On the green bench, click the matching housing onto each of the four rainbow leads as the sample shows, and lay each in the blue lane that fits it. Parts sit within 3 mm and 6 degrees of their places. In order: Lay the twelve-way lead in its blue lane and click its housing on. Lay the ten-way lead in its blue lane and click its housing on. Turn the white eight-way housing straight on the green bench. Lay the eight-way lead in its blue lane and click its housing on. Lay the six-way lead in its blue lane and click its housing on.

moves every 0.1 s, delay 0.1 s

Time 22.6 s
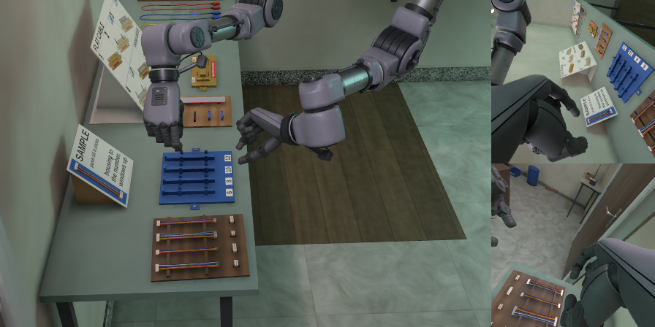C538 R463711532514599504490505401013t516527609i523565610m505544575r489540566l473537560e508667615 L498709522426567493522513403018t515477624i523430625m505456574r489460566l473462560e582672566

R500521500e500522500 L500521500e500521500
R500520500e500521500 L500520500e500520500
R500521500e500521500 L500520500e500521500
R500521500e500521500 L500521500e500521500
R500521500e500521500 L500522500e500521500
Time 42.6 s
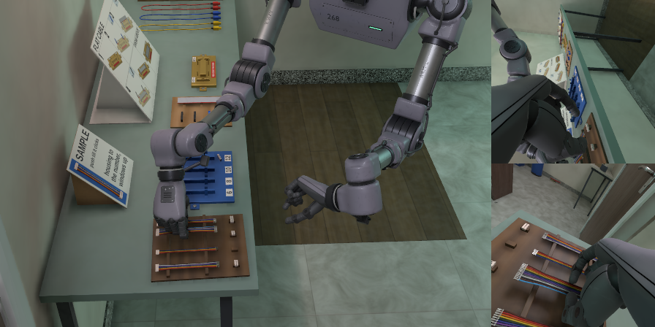C538 R463778530514599504493505400005t515530609i522557609m505544564r488542557l472540552e502721618 L526764535426567494520513403019t515477624i523430626m505456574r489460566l473463559e600741583

R500508500
R500507500t501504498i500497499
Rt500501500i500499500
Rt500499500i500501500
hold
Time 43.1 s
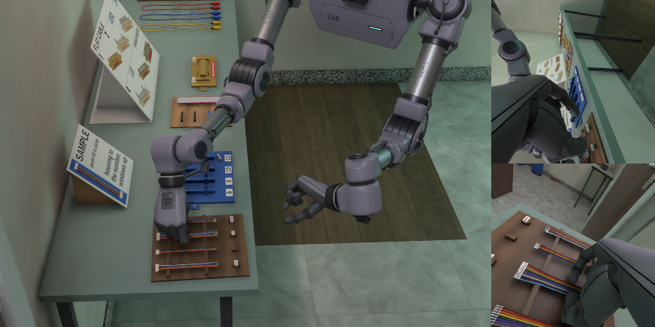C538 R463782530514599504492505400006t515530609i522558610m505544564r488542557l472540552e502720618 L526764535426567494520513403019t515477624i523430626m505456574r489460566l473463559e600741583

Rt500498500i500501500
Rt500497500i500505500m500499503r500499503l500499503
Rt500495499i501508500m500500506r500499505l500498505
Rt500497499m500499507r500499505l501498506
Rm500500506r500499505
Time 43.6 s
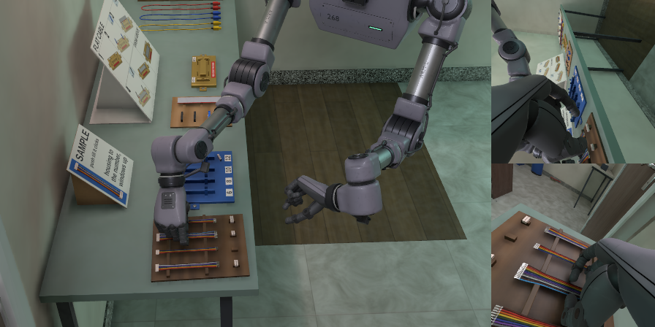C538 R463782530514599503492505400011t515527609i522562609m505543567r488542559l473539554e502720618 L526764535426567494520513403019t515477624i523430626m505456574r489460566l473463559e600741583

Rm500500504r500499505l500500503
Rt500501500l500500502
Rm500500502
R500499500
R500494500
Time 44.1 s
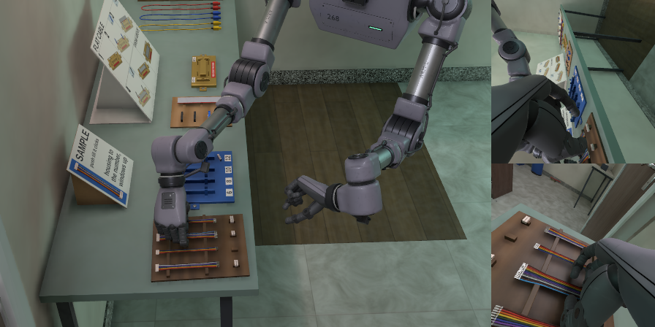C538 R463782530514599503492505400013t515526608i523566610m505543574r489540566l473538560e502720618 L526764535426567494520513403019t515477624i523430626m505456574r489460566l473463559e600741583

R500487501t500498500i500502500
R499478503t500495500i500505500
R499475506500499502500
R498482516498497508500
R497492527497496513500
